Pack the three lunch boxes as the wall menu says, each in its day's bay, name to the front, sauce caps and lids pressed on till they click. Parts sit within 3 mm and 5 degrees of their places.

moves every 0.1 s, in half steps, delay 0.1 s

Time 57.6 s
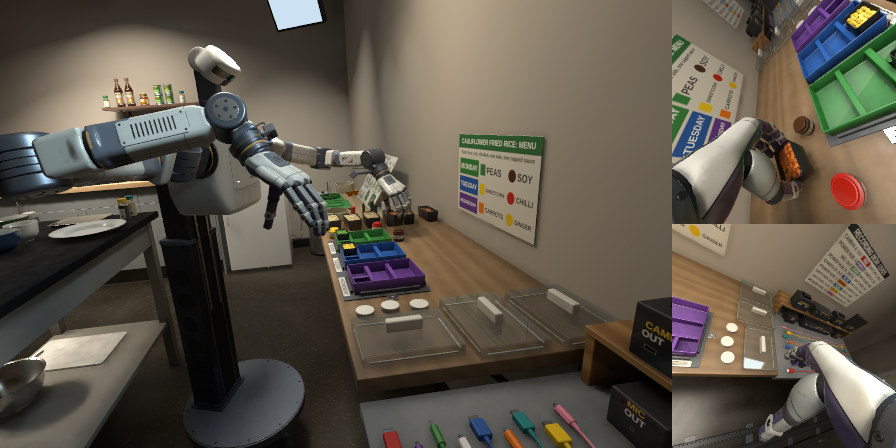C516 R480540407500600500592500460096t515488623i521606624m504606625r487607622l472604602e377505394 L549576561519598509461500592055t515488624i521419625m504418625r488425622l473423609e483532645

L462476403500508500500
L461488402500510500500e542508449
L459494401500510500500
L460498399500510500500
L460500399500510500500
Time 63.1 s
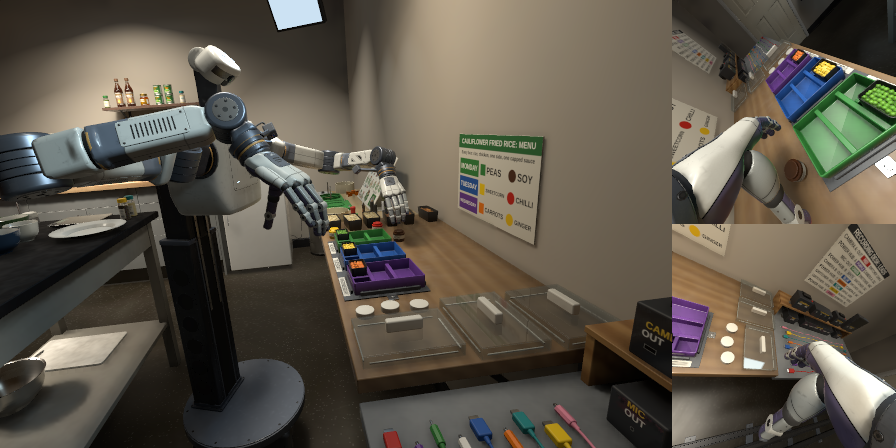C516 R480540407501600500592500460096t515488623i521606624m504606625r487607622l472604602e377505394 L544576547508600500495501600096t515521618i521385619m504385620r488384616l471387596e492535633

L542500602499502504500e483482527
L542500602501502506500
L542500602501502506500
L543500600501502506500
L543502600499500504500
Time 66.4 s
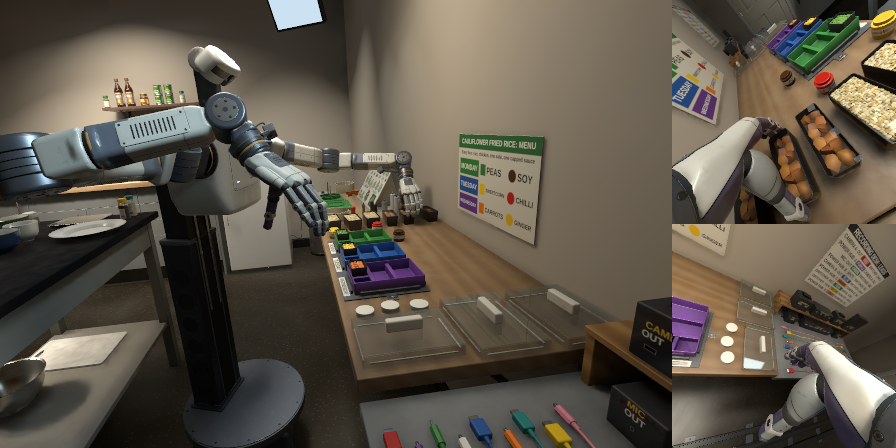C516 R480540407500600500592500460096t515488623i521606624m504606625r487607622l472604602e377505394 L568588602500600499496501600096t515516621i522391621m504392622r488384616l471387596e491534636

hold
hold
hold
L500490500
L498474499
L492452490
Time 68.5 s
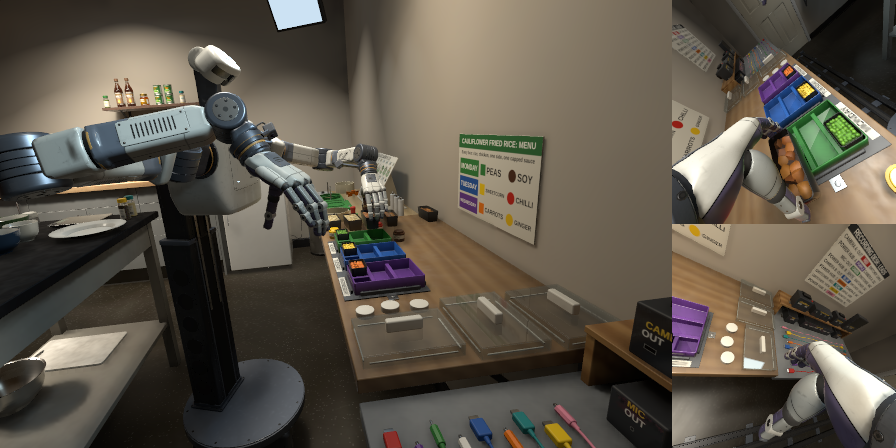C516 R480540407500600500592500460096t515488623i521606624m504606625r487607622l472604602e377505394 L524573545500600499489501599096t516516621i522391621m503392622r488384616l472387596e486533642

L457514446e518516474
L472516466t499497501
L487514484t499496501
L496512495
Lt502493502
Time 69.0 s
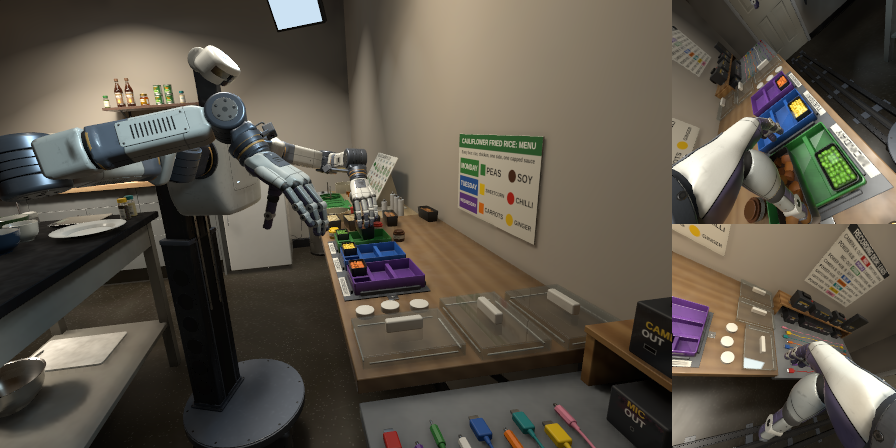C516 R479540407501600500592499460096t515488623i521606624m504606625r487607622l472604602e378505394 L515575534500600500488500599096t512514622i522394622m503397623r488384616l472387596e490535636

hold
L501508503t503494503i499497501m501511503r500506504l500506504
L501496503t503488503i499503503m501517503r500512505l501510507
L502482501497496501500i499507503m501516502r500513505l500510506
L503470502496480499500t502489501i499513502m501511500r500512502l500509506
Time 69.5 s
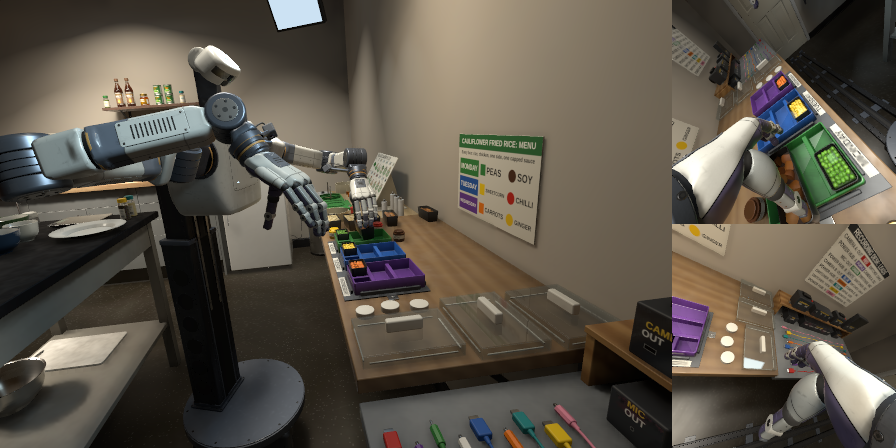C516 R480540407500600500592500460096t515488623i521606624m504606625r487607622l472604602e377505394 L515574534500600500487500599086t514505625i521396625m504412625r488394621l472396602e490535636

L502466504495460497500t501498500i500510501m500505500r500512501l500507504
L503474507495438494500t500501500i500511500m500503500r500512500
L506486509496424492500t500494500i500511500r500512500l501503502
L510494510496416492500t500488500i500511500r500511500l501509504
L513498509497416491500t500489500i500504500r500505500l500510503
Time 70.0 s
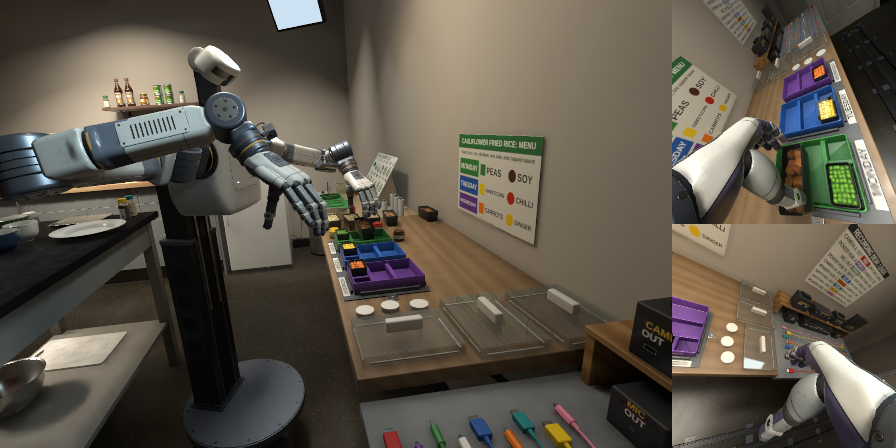C516 R479540407501600500592500460096t515488623i521606624m504606625r487607622l472604602e377505394 L517568536505600497442505582069t515500625i521413626m504417625r488411622l472403606e489534638

L512502508498416492500t500498500r500505500l500510502
L510508507501416491500t500498500i500503500m500502500l500506501
L506512502504416491500t500497500i500502500m500501500
L501518498506418492500t500497500i500502500m500499500l500501500e542538398
L498520496506432495500t500500499m500499500e540512411
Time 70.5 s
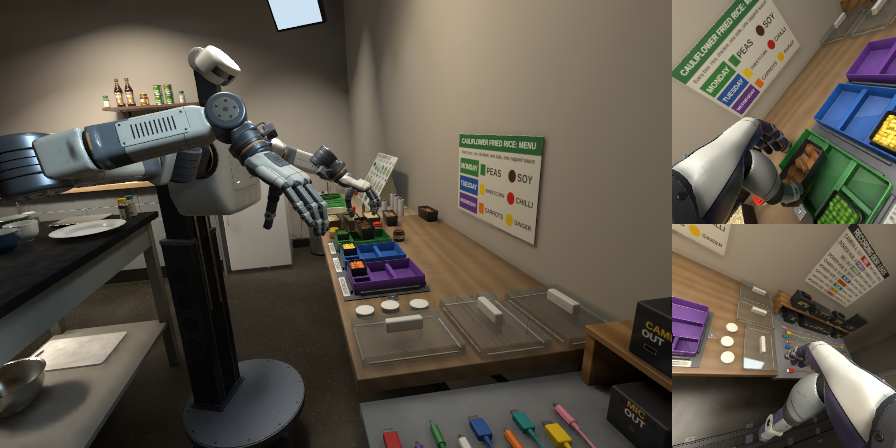C516 R480540407500600500592500460096t515488623i521606624m504606625r487607622l472604602e378505394 L519569538513599503403512519058t515491625i521417626m504419625r488417622l472415609e495543625

L499522494507446497500t500496500i500503500m500501500e551446433
L500518500507464497500t500501500i500500499m500501500e549416461
Lt500498500i500500499m500499500e525446481
Li500499500m500499500
Lt500499500
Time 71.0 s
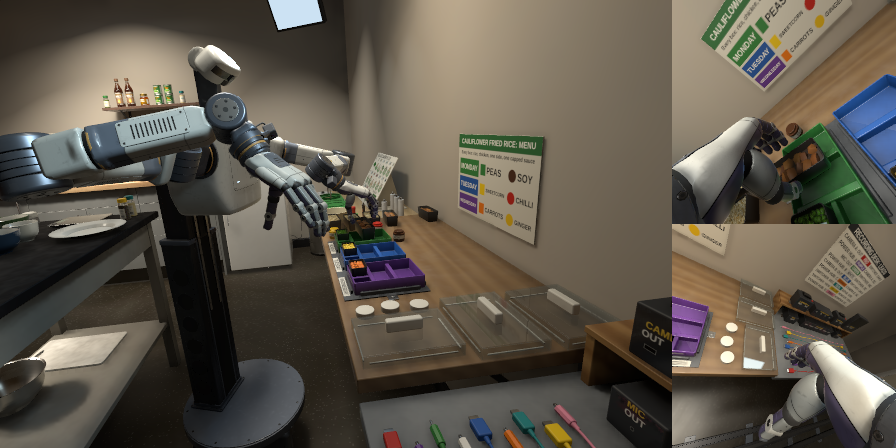C516 R480540406500600500592500460096t515488623i521606624m504606625r487607622l472604602e377505394 L519573537514598511402515486056t515489624i521418625m504418625r488417622l472415609e505534610

hold
L504506498498498506500e502494501
L509514497497496515500e504484505
L510518500496494517500e504480505
L506520499498496513500e504484505
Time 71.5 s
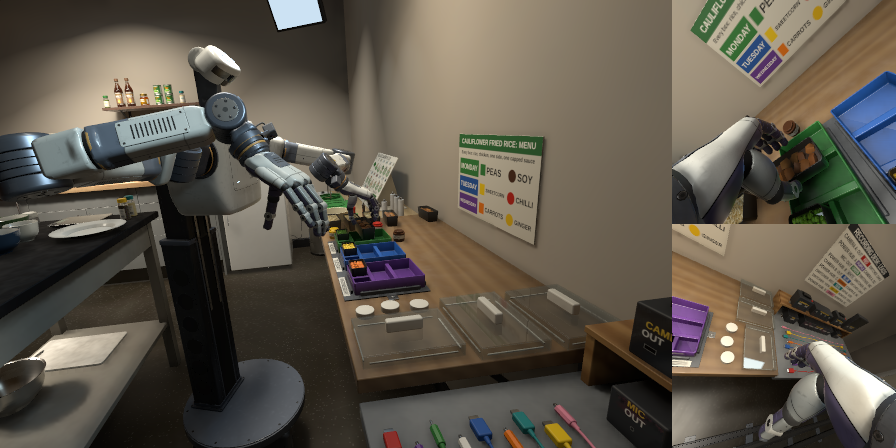C516 R480540407500600500592500460096t515488623i521606624m504606625r487607622l472604602e377505394 L520575537507599510402509484056t515489624i521418625m504418625r488417622l472415609e505533610

L503518499e503488499
L501512498e503490499
L498508499e503490499
Le502496501
L500500500
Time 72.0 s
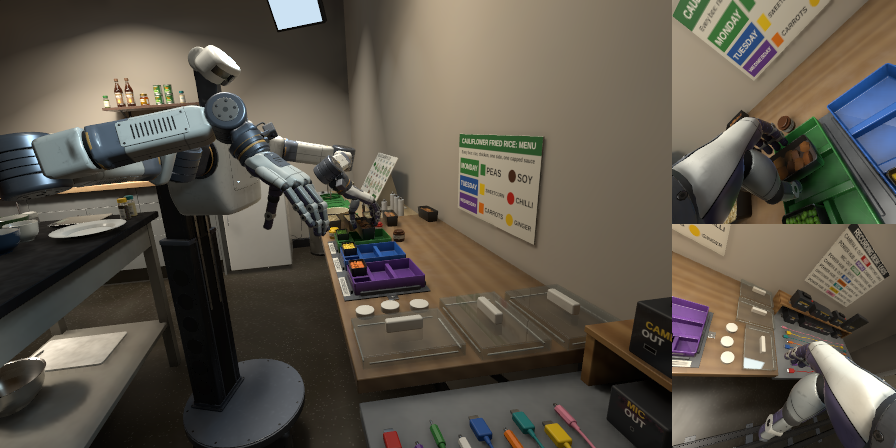C516 R480540407500600500592500460096t515488623i521606624m504606625r487607622l472604602e377505394 L520579537503599510402505482056t515489624i521418625m504418625r488417622l472415609e506529610

hold
Lt500499500i500501500m500501500r500501500l500502500
Lt500495500i500505500m500505500r500505500l500505500
Ll500505500
Lt500495500i500505500m500505500r500505500l500505500
Lt500496500i500505500m500505500r500505500l500505500
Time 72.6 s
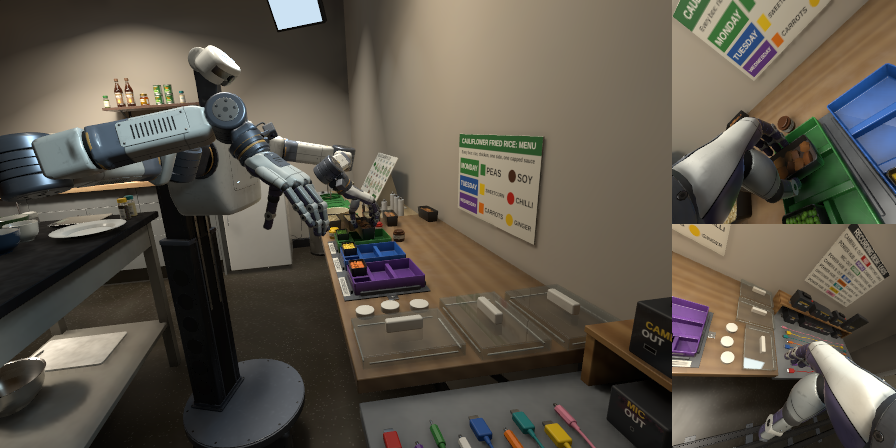C516 R480540407500600500592500460096t515488623i521606624m504606625r487607622l472604602e377505394 L521579537503599510402505482046t515484625i521423625m504422625r488422622l472421609e506529610

Lt500496500i500505500m500505500r500505500l500505500
Lt500496500i500505500m500505500r500505500l500505500
Lt499500500i500501500m500501500r500506500l500505500
Lt500494499i500502500
Lt500488498i500505499m500501499r500501500
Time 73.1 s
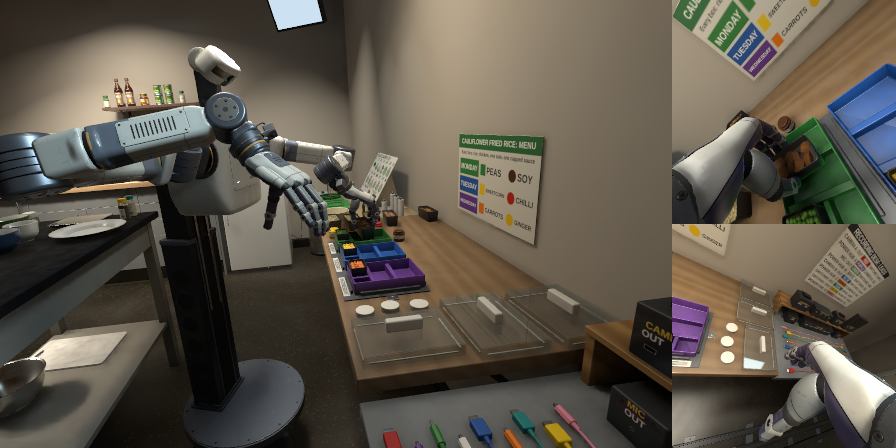C516 R480540407500600500592500460096t515488623i521606624m504606625r487607622l472604602e377505394 L521579537503599510402505482042t515484625i521426626m504426625r488428622l472428609e506529610

Lt501483497i500507499m500503499r500502499
L500496500t500485497
L500486500t500484497i500509498m500505499l500502500e504480501
L493478495494504501500r500502499e504470508
L485478487486510503500e500472514
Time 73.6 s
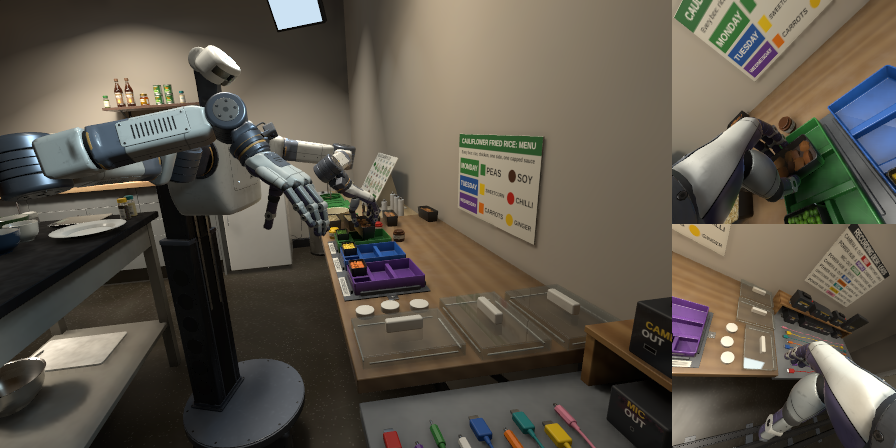C516 R480540407500600500592500460096t515488623i521606624m504606625r487607622l472604602e377505394 L520577537503599510402504483040t516481624i521427626m504427625r488427622l472430609e506528610

L480484484484510501500
L480492484490506500500
L485498487
L495500494500502500500
hold
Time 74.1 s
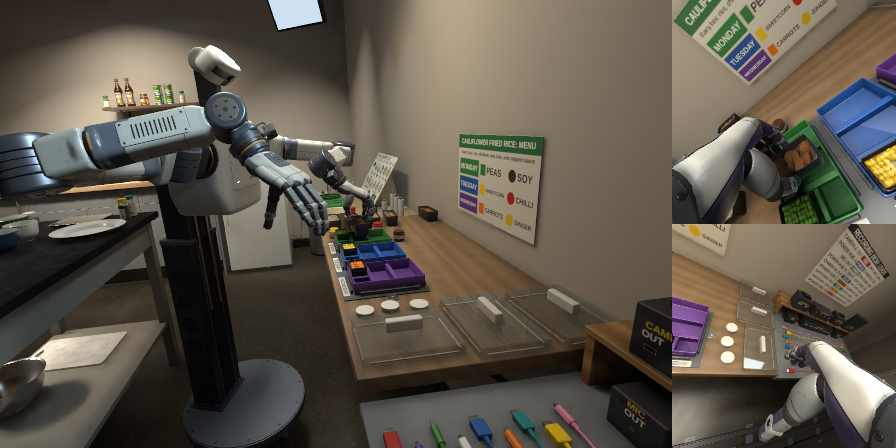C516 R480540407500600500592500460096t515488623i521606624m504606625r487607622l472604602e377505394 L516574533502600501401502489040t516481624i521427625m504427625r487427621l472431609e506525611

hold
L500502500
L502516501500502500500
L502534501500506500500
L502542501500506500500
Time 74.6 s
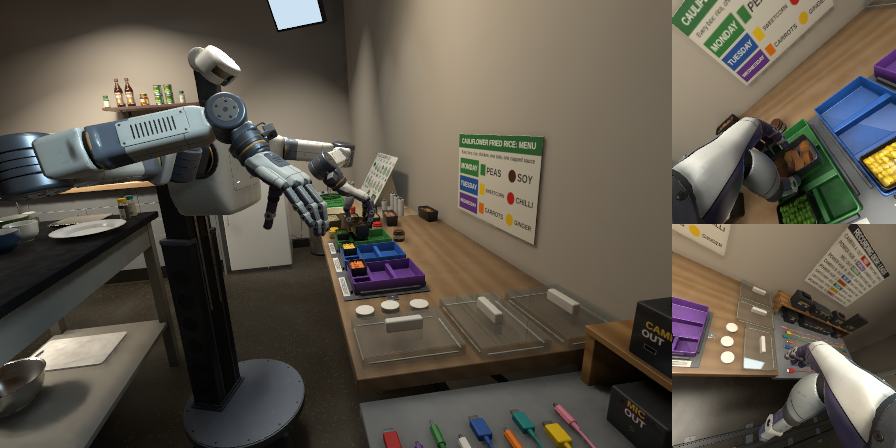C516 R480540407500600500592500460096t515488623i521606624m504606625r487607622l472604602e377505394 L516578533502600501400502491040t516481624i521427625m504427625r487427621l472431609e506527612

L502542501
L500530500
L500520500
L500508500
hold
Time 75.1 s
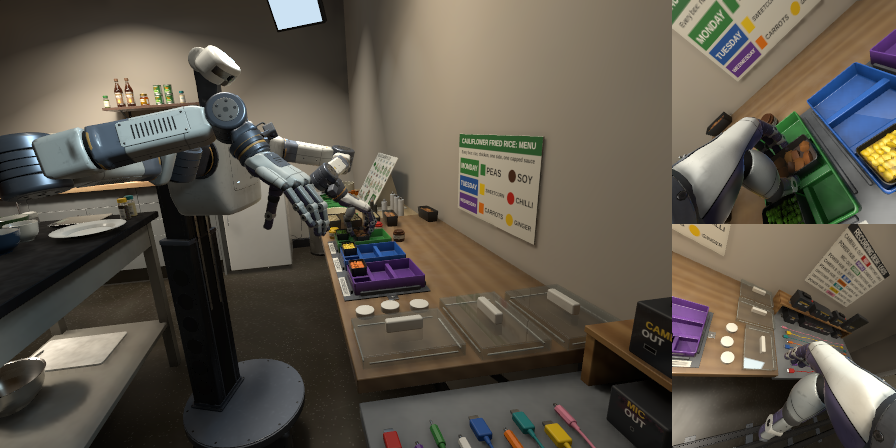C516 R480540407500600500592500460096t515488623i521606624m504606625r487607622l472604602e377505394 L516585533502600501400502492040t516481624i521427625m504427625r487427621l472431609e505530613

hold
L500502500t499485497r500501500
Lt499488498i499506499m500503499
Lt500496500i500502500m500501500
L500500500t500501500i500499500m500499500r500499500l500499500
Lt500503500i500497500m500497500r500497500l500496500
L500498500t500505500i500495500m500495500r500495500l500494500
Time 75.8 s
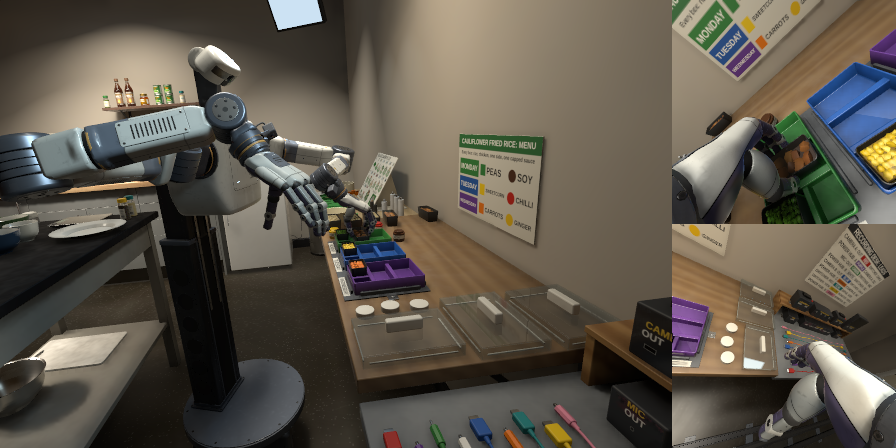C516 R480540407500600500592500460096t515488623i521606624m504606625r487607622l472604602e377505394 L516585533502600501400502492041t516482625i521426625m504426625r487427621l472431609e505531613

L500486500
L499472502498502499500e502480504
L501456506498512499500t500503500e499466519
L506446512500520500500t500501500r500498500l500495500
L513462524500520500500t500499500m500499500l500493500
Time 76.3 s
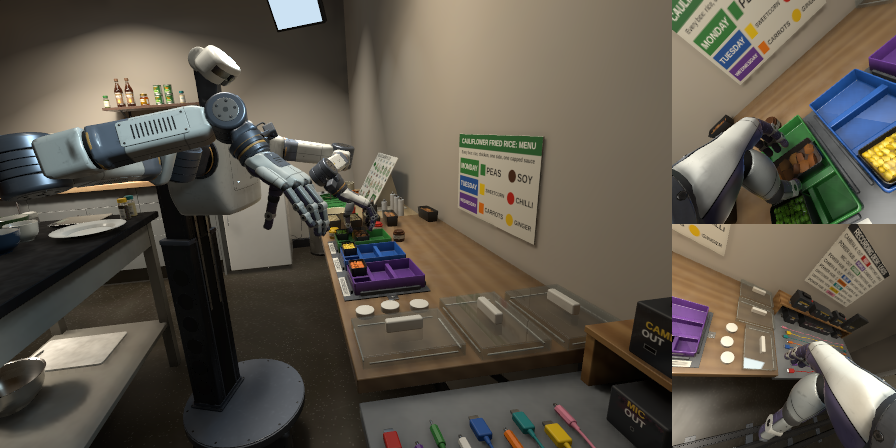C516 R480540406500600500592500460096t515488623i521606624m504606625r487607622l472604602e377505394 L517580533503600500400503496051t515487625i521421625m504422625r487422621l472425609e505527615

L516486530500514500500
L511500522
L504500508500502500500
L500500500
hold
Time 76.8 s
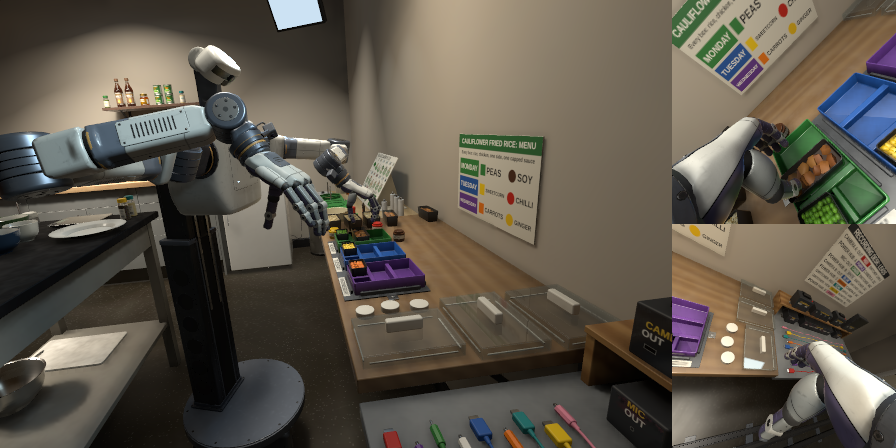C516 R480540407500600500592500460096t515488623i521606624m504606625r487607622l472604602e377505394 L519575539502600500400502506050t515486625i521421625m504421625r487420621l472418609e502523623

L499500502t500505500i500494500m500494500r500494500l500494500
L503500509t500517500i500482500m500482500r500483500l500484497
L509500518500502500500t500527498i500472498m500471499r500471499l500477491
L516500530500508500500t500526494i500471493m500471495r500470495l501479489
L522500542500514500500t500520493i500481493m500481494
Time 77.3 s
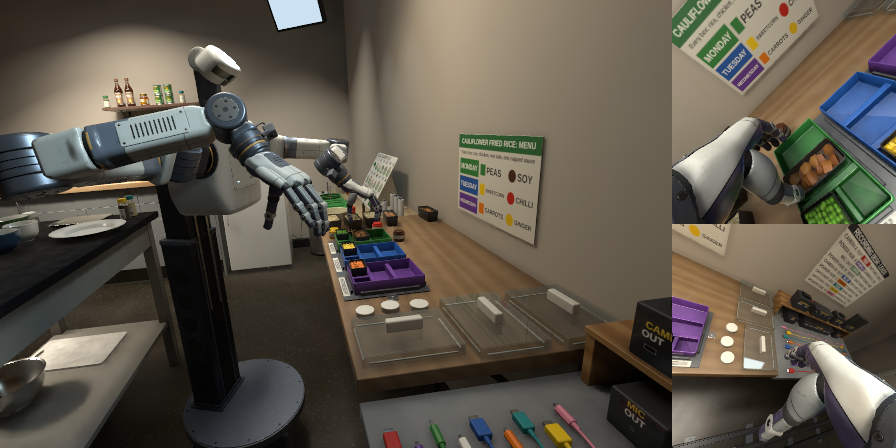C516 R480540407500600500592500460096t515488623i521606624m504606625r487607622l472604602e377505394 L521575541502600500400502508093t515507624i521398625m504398625r487398622l472400605e499522628

L526500554500528500500t499512494i500492495
L530502562500540500500t502506497i500496496
L532502566499550502500i500496497l499496497e423472590
L532500566499554502500e424474574
L532498566498554499500e427480564
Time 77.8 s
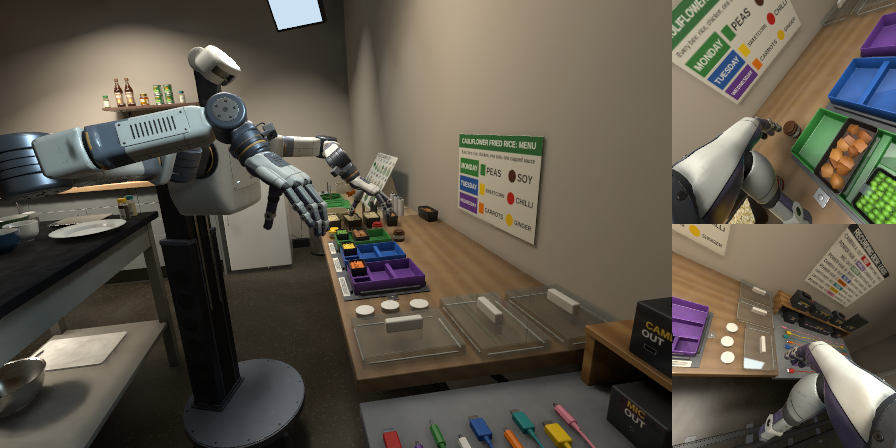C516 R480540407501600500592500460096t515488623i521606624m504606625r487607622l472604602e377505394 L527575554502600500406501535096t517522618i521387620m504385620r487384617l474393600e487518645

L532500566498554499500t499500500e436482551
L532500566497554501500t498500500l499496497e452486535
L533500564498554499500t498500500e468488522
L533500562498552499500
L533500562500552500500l499496497
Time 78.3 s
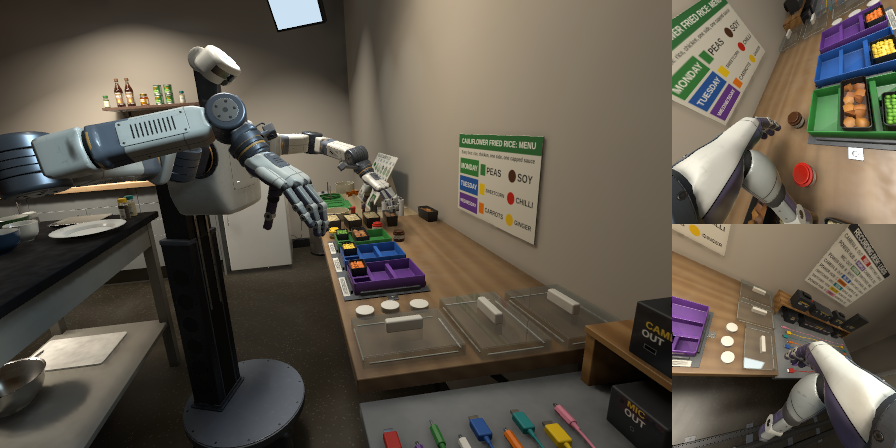C516 R479540407500600500592500460096t515488623i521606624m504606625r487607622l472604602e377505394 L536575571501600499435502576096t516521618i521385619m504385620r487384617l473391599e472514657

L530502562500554500500
L532502563500556500500
L532506563500552500500
L533508562500546500500
L527512555500534500500
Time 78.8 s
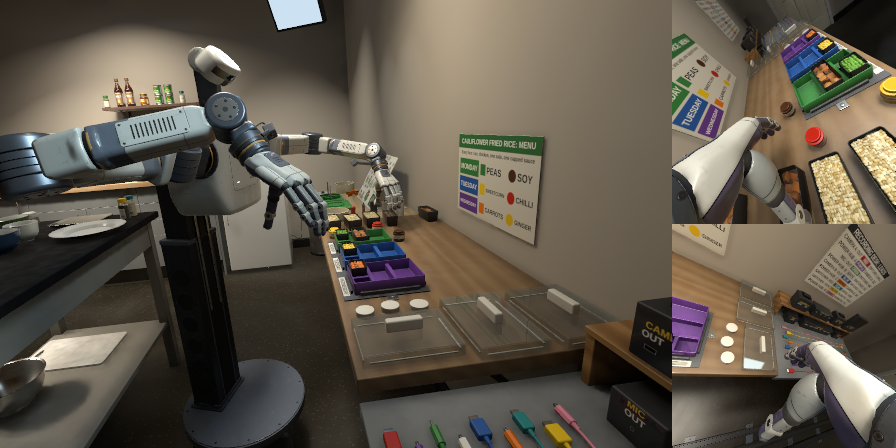C516 R480540407501600500592500460096t515488623i521606624m504606625r487607622l472604602e377505394 L545576588500600498477502597096t515521618i521385619m504385620r487384617l473389598e474515655

L523514545500520500500
L516518533
L509518518501502498500
L503514509
hold
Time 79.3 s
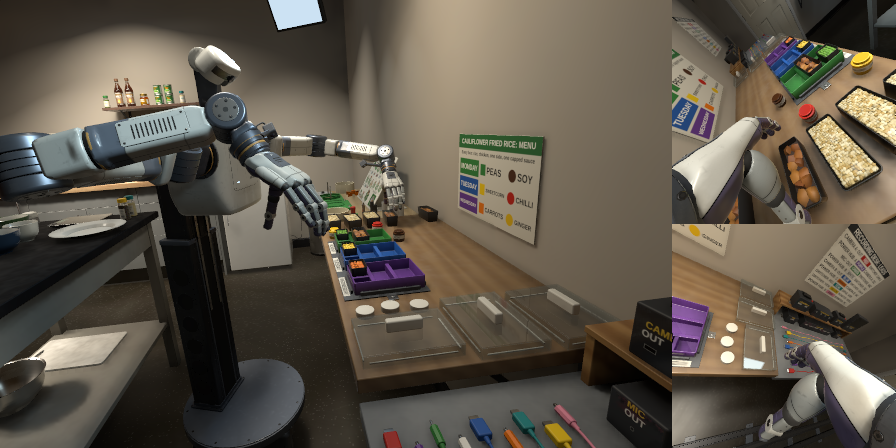C516 R480540407500600500592500460096t515488623i521606624m504606625r487607622l472604602e377505394 L550580599500600497494503600096t515521618i521385619m504385620r487384617l473389598e478518652

hold
hold
L500512500502502501500
L503524499502504501500
L501530498
L501528498e509500494
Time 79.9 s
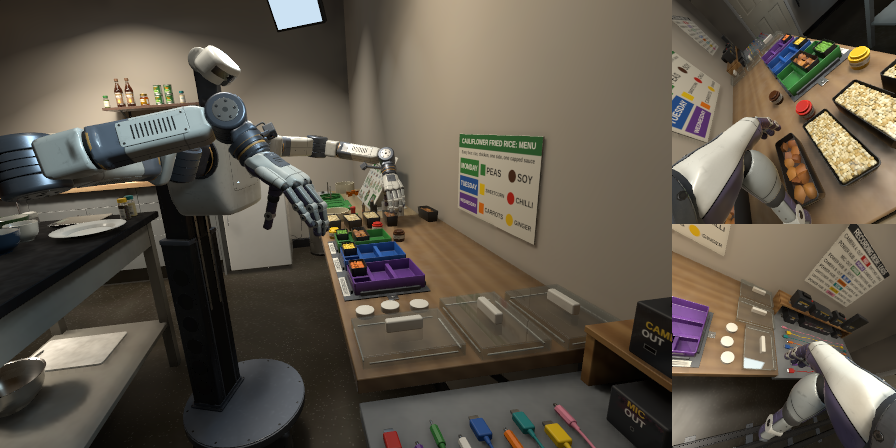C516 R480540407500600500592500460096t515488623i521606624m504606625r487607622l472604602e377505394 L550583599500600498495502600096t515521618i521385619m504385620r487384617l473389598e479519652

L500520500e505502496
L500512500e501504498
Le500502500
hold
hold
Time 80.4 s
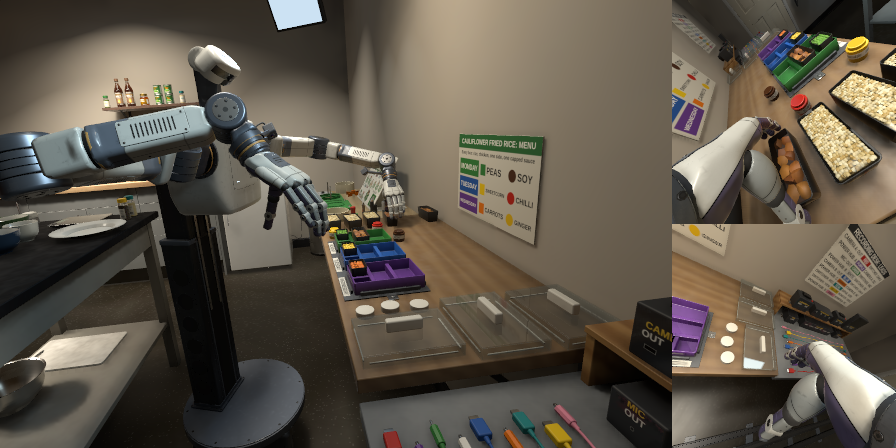C516 R480540407500600500592500460096t515488623i521606624m504606625r487607622l472604602e377505394 L550588599500600498496502600096t515521618i521385619m504385620r487384617l473389598e480520651

hold
Lt499499501i500502502m500502502
Lt499494503i501505502m500505501
Lt500491504m500505501
Lt501496502i501505502m500506501
Lt501494503i501505502m500505501
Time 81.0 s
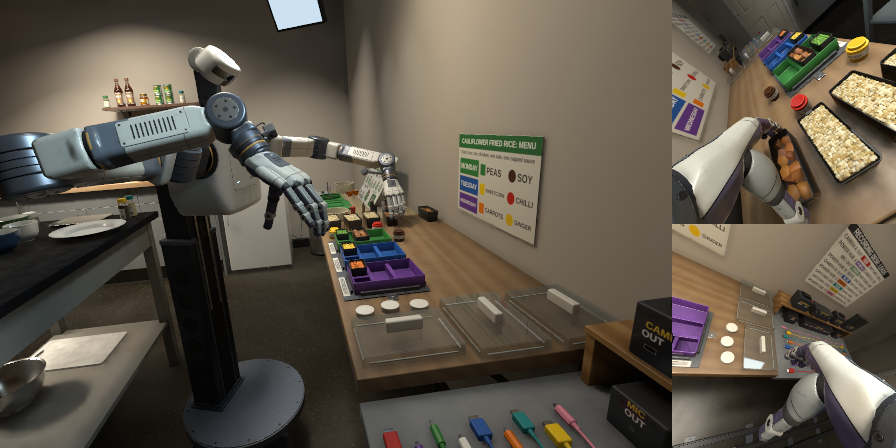C516 R480540407500600500592500460096t515488623i521606624m504606625r487607622l472604602e377505394 L550588599500600498496502600096t515517620i522390621m504389621r487384617l473389598e480519651

Lt500493503m500505501
Lt499490504m500506501
Lt500488504
Lm499505501
hold
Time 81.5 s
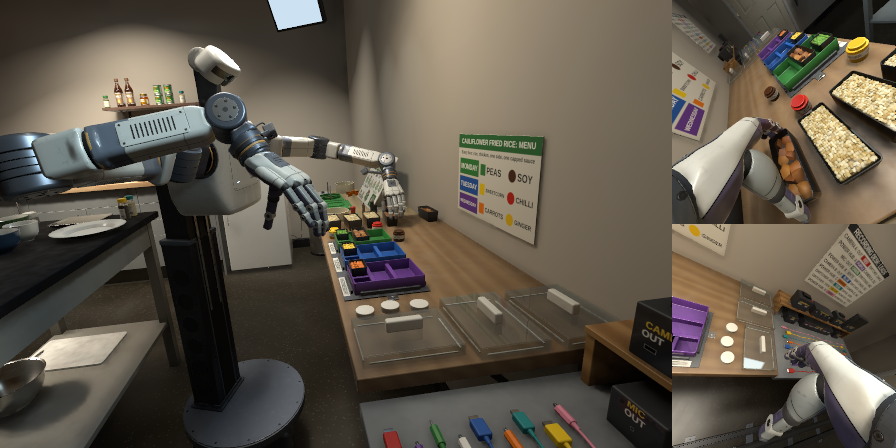C516 R480540407500600500592500460096t515488623i521606624m504606625r487607622l472604602e377505394 L550587599500600499496501600096t515517621i523391622m504392622r487384617l472389597e480519651

hold
L500490500
L499474497
L497450483
L491434467
L485436441
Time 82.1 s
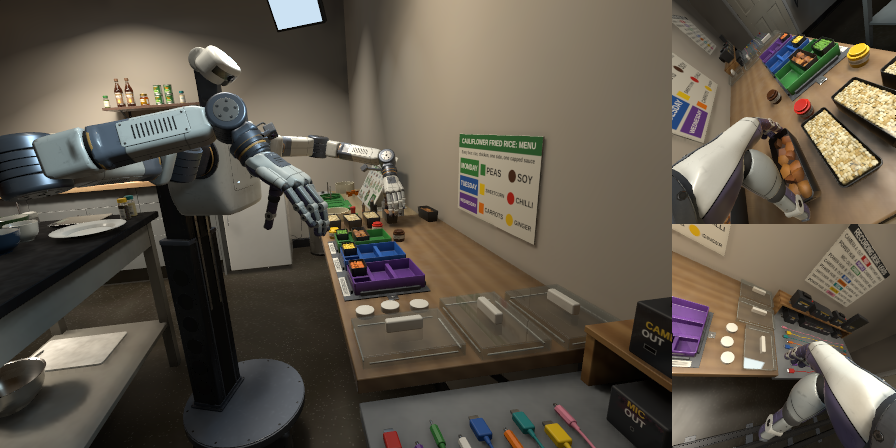C516 R480540407500600500592500460096t515488623i521606624m504606625r487607622l472604602e377505394 L550580597500600498496502600096t515516622i522390622m503391622r487384617l472389597e479517652

L476450418
L472468403499498502500e514486490
L473482399e520486485
L471492397500498500500
L471496397500498500500
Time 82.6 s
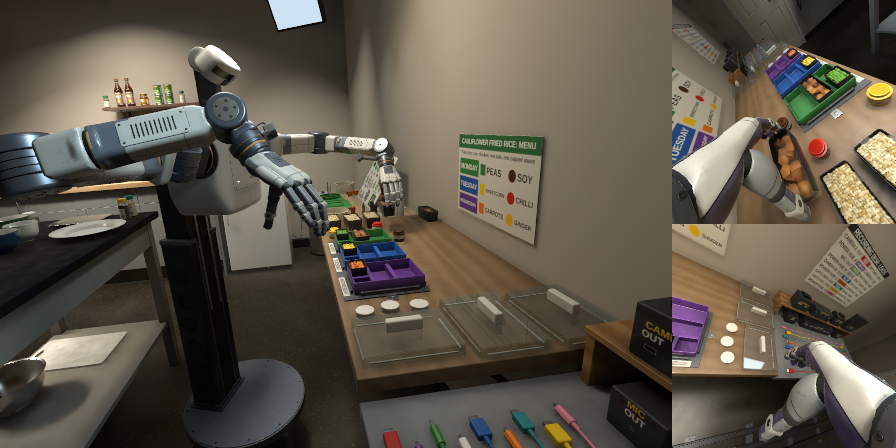C516 R480540407500600500592500460096t515488623i521606624m504606625r487607622l472604602e377505394 L544571577499600498495502600096t515516622i522390622m503391622r487384617l472389597e481514650

L470498399500496500500
L471498397
L470498396e541492458
L470498396497498501500e542488454
L470500396500496500500
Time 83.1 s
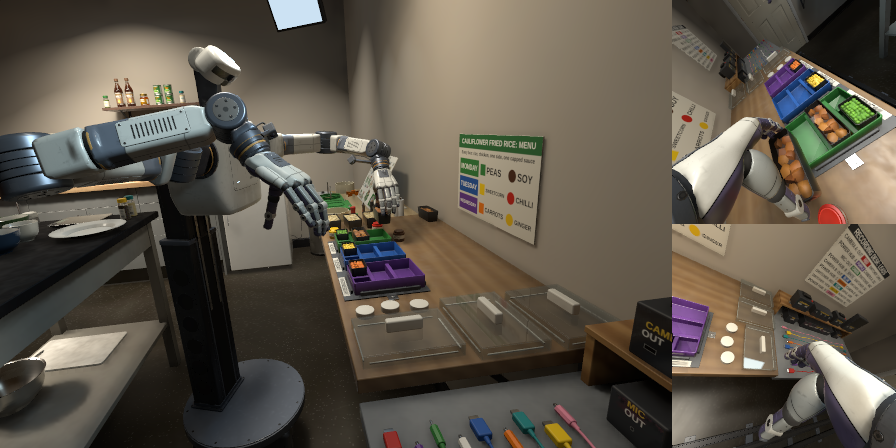C516 R480540407500600500592500460096t515488623i521606624m504606625r487607622l472604602e378506394 L535571547499600499492501600096t515516622i522390622m503391622r487384617l472389597e493513638

L470500399500496500500
L471498397
L470498399500498500500
L470502396500498500500e541490424
L470504399498498499500e537490421
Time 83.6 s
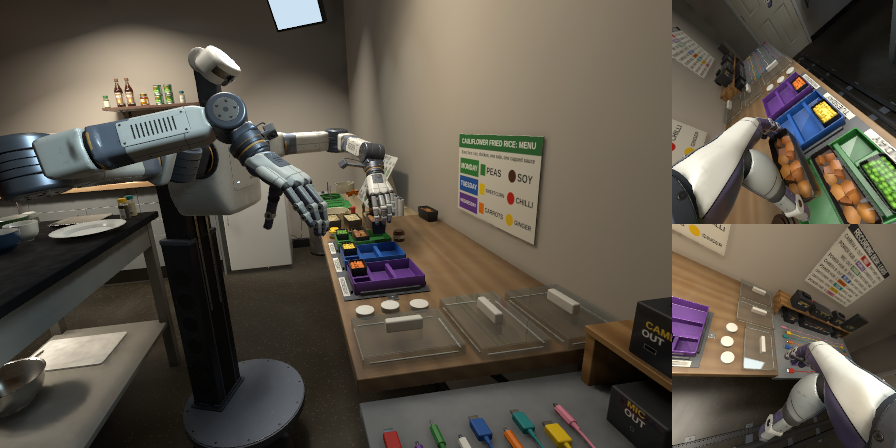C516 R480540407500600500592500460096t515488623i521606624m504606625r487607622l472604602e378505394 L527571522499600499490501599096t515516622i522390622m503391622r487384617l472389597e502512624

L472508403498498499500e532496418
L475514412e526502423
L482520439
L489522463
L496516485
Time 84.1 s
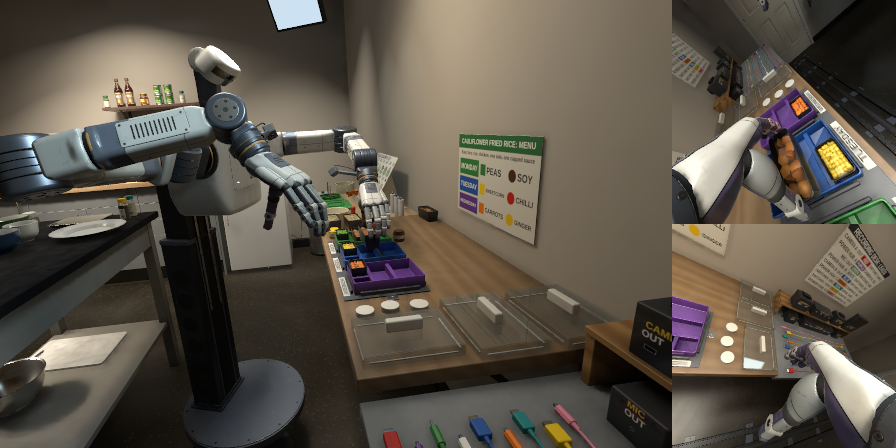C516 R480540406500600500592500460096t515488623i521606624m504606625r487607622l472604602e378506394 L520574499499600499488501599096t515516622i522390622m503391622r487384617l472389597e510511604

L498506496
hold
hold
L502514501
L503530502501500503500
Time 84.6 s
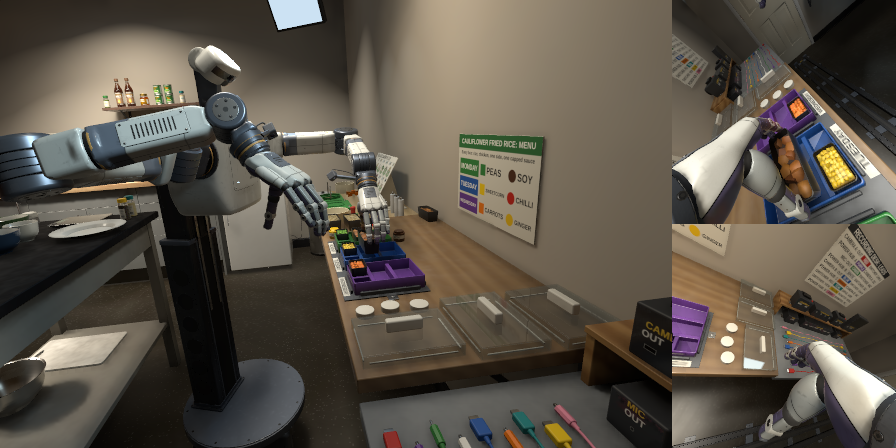C516 R480540407500600500592500460096t515488623i521606624m504606625r487607622l472604602e378505394 L520576497499600499488501599096t515516622i522390622m503391622r487384617l472389597e510513602

L503538502
L502538501
L500528500
L500518500
hold
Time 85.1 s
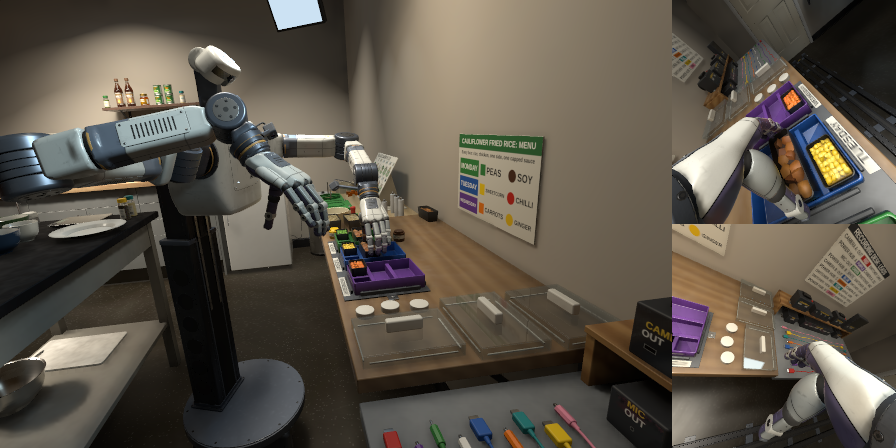C516 R480540407500600500592500460096t515488623i521606624m504606625r487607622l472604602e377505394 L520585497498600499488501599096t515516622i522390622m503391622r487384617l472389597e510518601

L500502500
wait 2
Lt500495502i500502501m500503501
L500500500t499500500i500501500m500500501l500499500
Lt500502499i500498499m500498499r500498498l500498498
L500498500t500504497i500496497m500496497r500495497l500496497
L500486500r500498499
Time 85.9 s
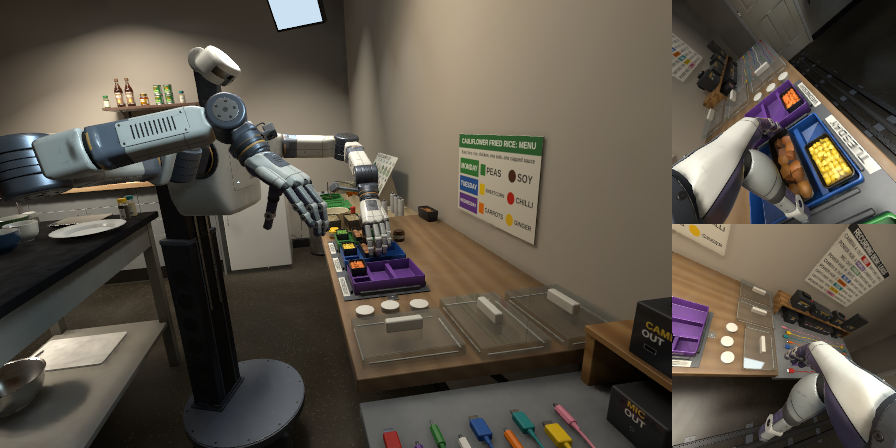C516 R480540407500600500592500460096t515488623i521606624m504606625r487607622l472604602e377505394 L520585497498600499488500599096t515517621i522390621m503390622r487384616l472388597e510518601

L502472504t500505496r500501501l500496497e500478507
L514466522t500503498i499499500m500499501l500499499
L527466545501498498500t500501499m501499501r500502501l500501501
L543476571501498496500t501500500m501499501l500503502
L553486588500500493500t500499500i499500500m501499500r500501500
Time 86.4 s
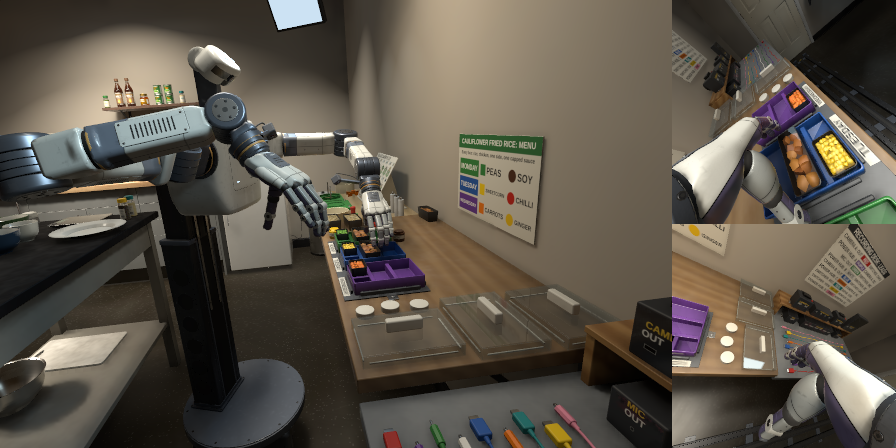C516 R480540406500600500592500460096t515488623i521606624m504606625r487607622l472604602e377505394 L523579502499600499488501599096t515522617i522386619m503386620r487383616l472385594e509514606

L558494596501500488500m500499500l499501501e474494569
L558498596502500487500m500499500
L556500595503498485500
L556500595504498483500
L558500596503498482500
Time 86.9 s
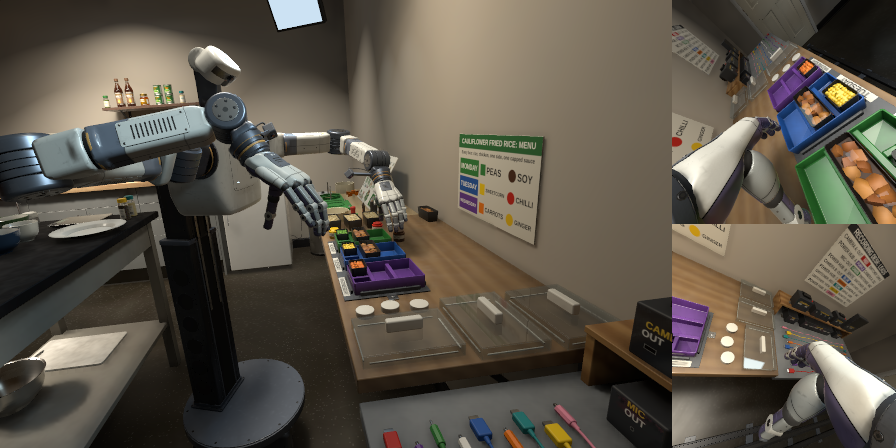C516 R480540407501600500592500460096t515488623i521606624m504606625r487607622l472604602e377505394 L539577526509600500487501599096t515521618i521386619m504385620r487384616l471387596e502514624

L559502597503500482500e468498550
Re500498500 L558502596503500482500
L558500596504498483500
L556500595503498485500
L557504597503498485500
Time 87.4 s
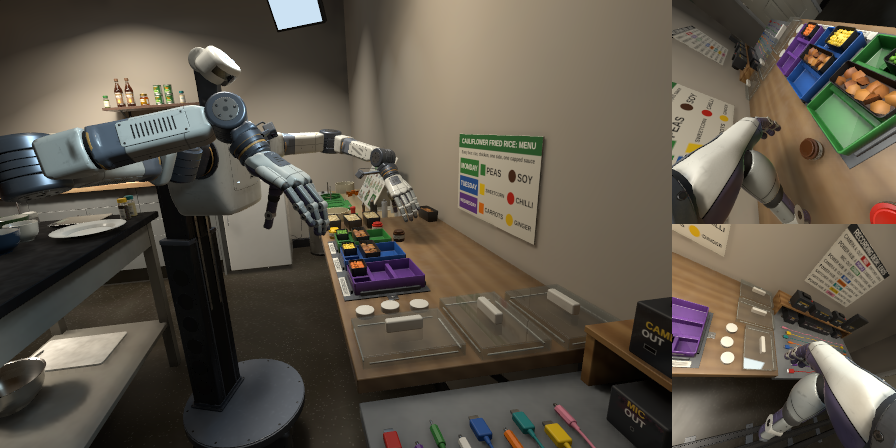C516 R480540406501600500592500460096t515488623i521606624m504606625r487607622l472604602e377505394 L555577551525597502487501599096t515521618i521386619m504385620r487384616l471387596e493513638

L558500596503498482500
L558502596503498482500
L557500593503500482500
L558500596504500483500
L556502595503498485500e489510509
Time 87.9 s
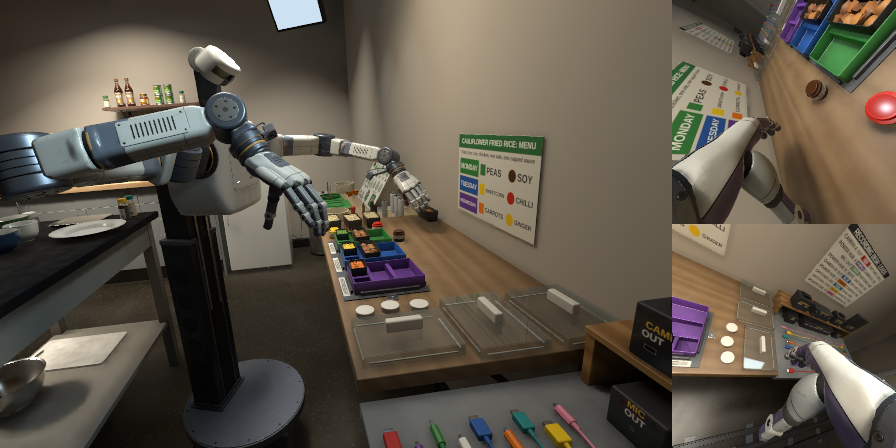C516 R480540407500600500592500460096t515488623i521606624m504606625r487607622l472604602e377505394 L571577577539592504486502599096t515521618i521386619m504385620r487384616l471387596e486517645

L558506596502498487500e492510504
L557508593502500489500e501512496
L552510582503500492500
L541514564
L526518540
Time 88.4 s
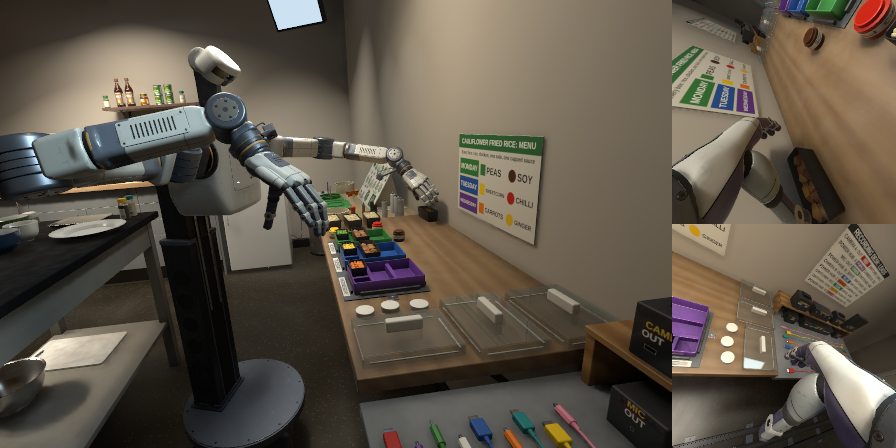C516 R480540407500600500592500460096t515488623i521606624m504606625r487607622l472604602e377505394 L587578601549587506485502599096t515521618i521386619m504385620r487384616l471387596e486521645

L514512519
hold
hold
hold
L501512498
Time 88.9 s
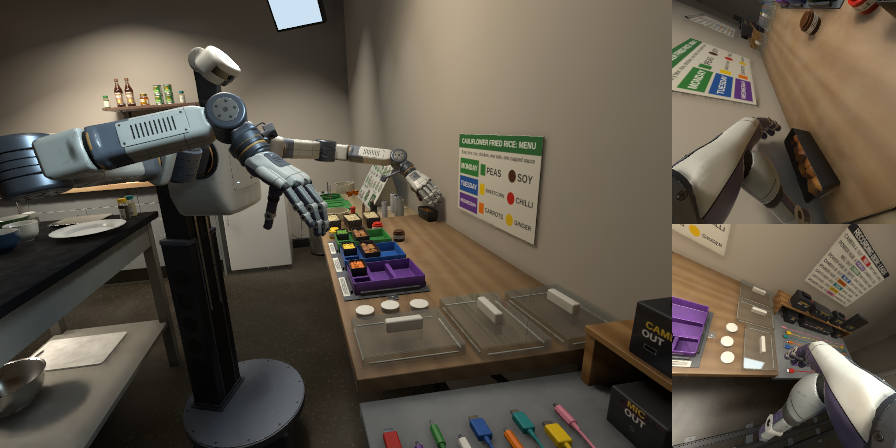C516 R480540407500600500592500460096t515488623i521606624m504606625r487607622l472604602e378505394 L590581607549587506485501599096t515521618i521386619m504385620r487384616l471387596e488523643

L501524496
L501530496498500499500
L501530498
L500522500
L500514500
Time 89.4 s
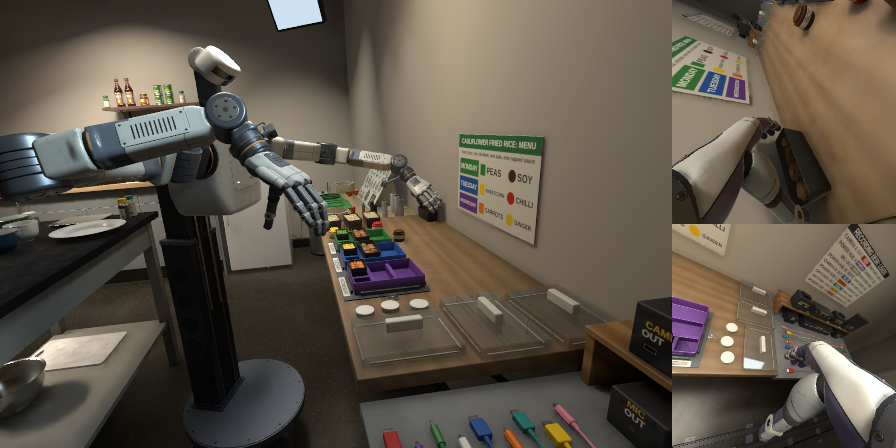C516 R480540407500600500592500460096t515488623i521606624m504606625r487607622l472604602e378505394 L591587606550587506485502599096t515521618i521386619m504385620r487384616l471387596e488526642

L500506500
hold
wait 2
Lt500496503i500505503m500505503r500505503l500505504
hold
Li500505503m500505503
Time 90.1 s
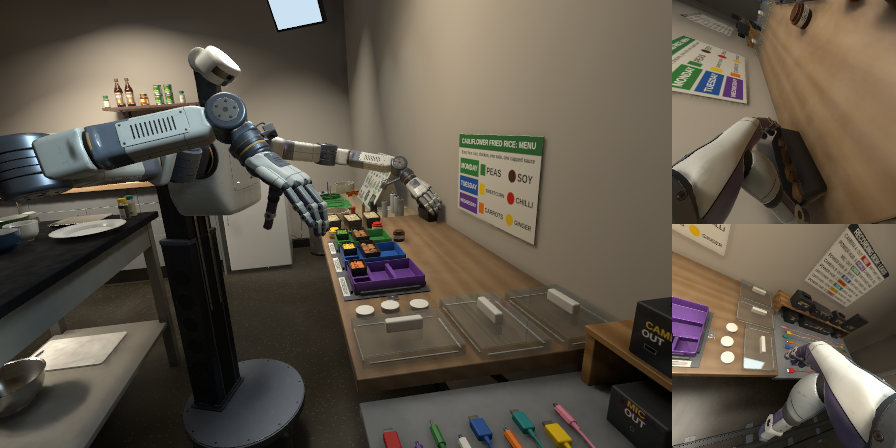C516 R480540407500600500592500460096t515488623i521606624m504606625r487607622l472604602e377505394 L591588606550587506485502599096t515520618i521386620m504386621r487385617l471388597e488527641

Lt500497502i500501501m500505503r500505503l501508505
Lt500500499m500505503
Lm500505502r500505502
Lt500496501i500505502m500501500r500506501
Lt500490504i500507503
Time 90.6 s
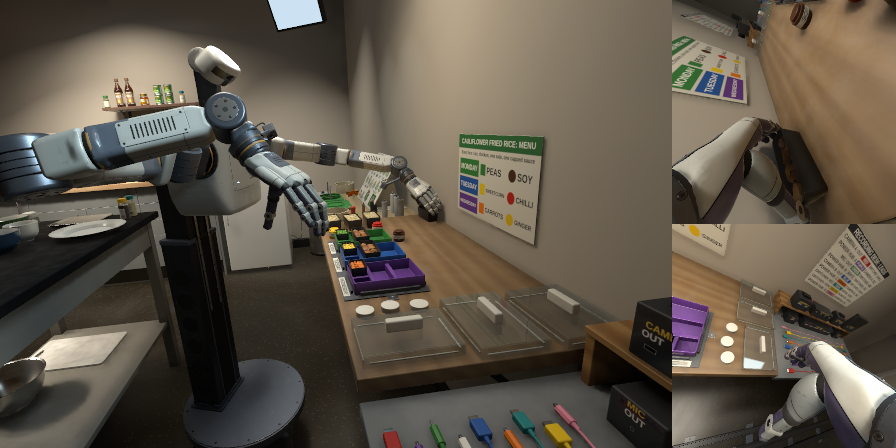C516 R480540407500600500592500460096t515488623i521606624m504606625r487607622l472604602e377505394 L591588606550587506485502599096t515519619i521389622m504393625r487392621l472398603e488527641

Lt500484505i500509503m500502500
Lt500484504i500510503m500504500
L501494498
L501482498t501488503i500512504m500507501
L498460489t500490502
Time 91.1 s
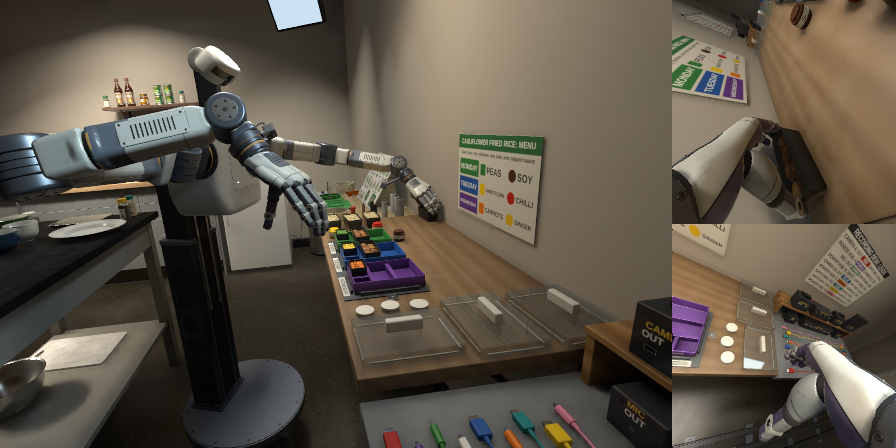C516 R480540407500600500592500460096t515488623i521606624m504606625r487607622l472604602e377505394 L590587606550587506485502599096t515513622i521388621m504390624r487397622l472398604e488527641

L489436473e491462516
L476430450
L465442427
L459462408
L457478400
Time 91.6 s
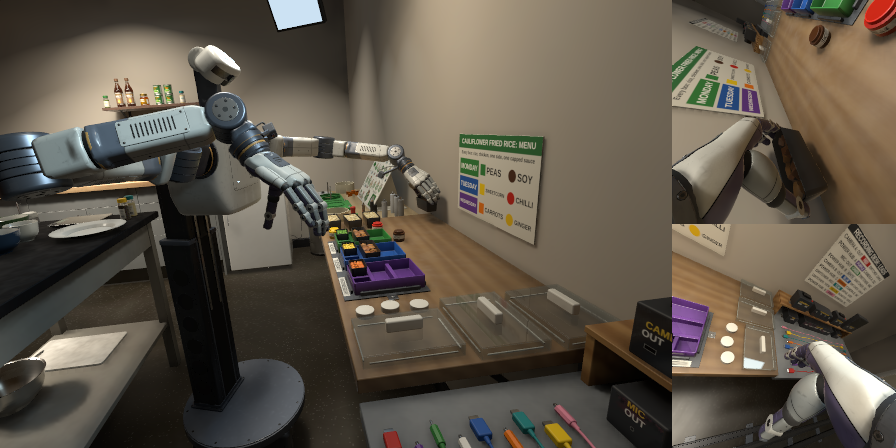C516 R479540407500600500592500460096t515488623i521606624m504606625r487607622l472604602e377505394 L586574596550587506485502599096t516514622i521388621m504391624r487397622l472398604e486519645

L456490399500502500500e509480494
L454496398e516480487
L455498396499502502500
L453500395
L455498396
